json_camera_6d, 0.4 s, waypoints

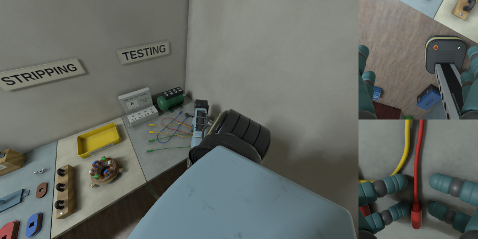R 120 67 831, 0 65 76, 36 -71 61, 21, tips 19 -18 108, 19 19 108, -19 19 108, -19 -19 108. L -522 322 213, 0 65 76, 55 -63 55, 112, tips 19 66 131, 19 -66 131, -19 -66 131, -19 66 131. Base. Head -57 49. Camera 663, 0 -65 -76
{"right": {"position": [0.120, 0.067, 0.831], "rotation": [-0.933, -0.273, 0.235, 0.360, -0.707, 0.609], "gripper": 0.021, "thumb": [0.019, -0.018, 0.108], "index": [0.019, 0.019, 0.108], "middle": [-0.019, 0.019, 0.108], "ring": [-0.019, -0.019, 0.108]}, "left": {"position": [-0.522, 0.322, 0.213], "rotation": [-0.837, -0.413, 0.358, 0.547, -0.634, 0.547], "gripper": 0.112, "thumb": [0.019, 0.066, 0.131], "index": [0.019, -0.066, 0.131], "middle": [-0.019, -0.066, 0.131], "ring": [-0.019, 0.066, 0.131]}, "base": [0.000, 0.000, 0.000], "head": [-0.992, 0.858]}

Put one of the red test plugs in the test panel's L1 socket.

{"right": {"position": [0.119, 0.069, 0.834], "rotation": [-0.933, -0.272, 0.235, 0.360, -0.705, 0.611], "gripper": 0.018, "thumb": [0.019, -0.015, 0.109], "index": [0.019, 0.015, 0.109], "middle": [-0.019, 0.015, 0.109], "ring": [-0.019, -0.015, 0.109]}, "left": {"position": [-0.523, 0.322, 0.213], "rotation": [-0.837, -0.413, 0.359, 0.547, -0.634, 0.547], "gripper": 0.112, "thumb": [0.019, 0.066, 0.131], "index": [0.019, -0.066, 0.131], "middle": [-0.019, -0.066, 0.131], "ring": [-0.019, 0.066, 0.131]}, "base": [0.000, 0.000, 0.000], "head": [-0.991, 0.858]}
